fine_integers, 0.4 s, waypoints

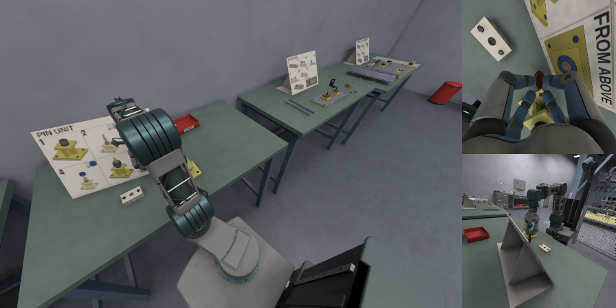R 562 12 91, 0 0 -100, 1 -100 0, 26, tips 0 -22 158, 23 0 158, 0 22 158, -22 0 158. Base. Camera -5 104 627, 47 -51 -72, -74 -68 0
56249,1201,9135,-31400,-142,22,2587,0,-2246,15751,2299,0,15770,0,2241,15777,-2235,0,15766,0,0,0

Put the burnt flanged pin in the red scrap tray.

56220,1115,5771,-31402,-151,-2,0,0,-1443,15749,1389,0,15771,0,1300,15774,-1433,0,15762,-10,0,2
